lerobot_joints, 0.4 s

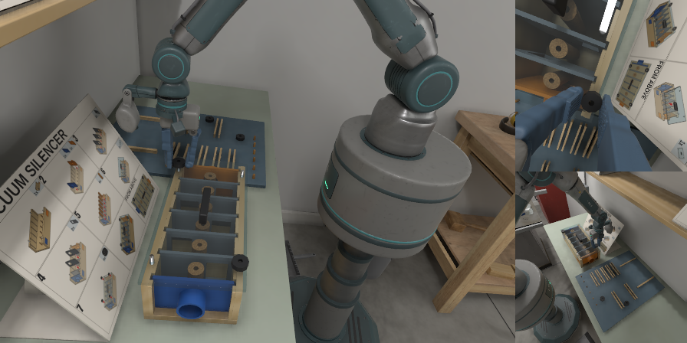R joints -16 43 99 1 37 95, 578 159 131, 0 1 -100, 98 19 0, 30. Torso joints 320. Base. Camera 353 820 621, 2 -81 -58, -98 -12 14
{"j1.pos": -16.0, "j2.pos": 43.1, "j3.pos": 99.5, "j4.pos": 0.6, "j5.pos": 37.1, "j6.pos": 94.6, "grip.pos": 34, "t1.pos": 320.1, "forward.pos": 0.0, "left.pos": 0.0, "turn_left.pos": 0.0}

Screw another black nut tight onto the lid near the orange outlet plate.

{"j1.pos": -15.2, "j2.pos": 42.2, "j3.pos": 101.4, "j4.pos": -0.4, "j5.pos": 36.1, "j6.pos": 148.9, "grip.pos": 23, "t1.pos": 320.1, "forward.pos": 0.1, "left.pos": 0.1, "turn_left.pos": 0.0}
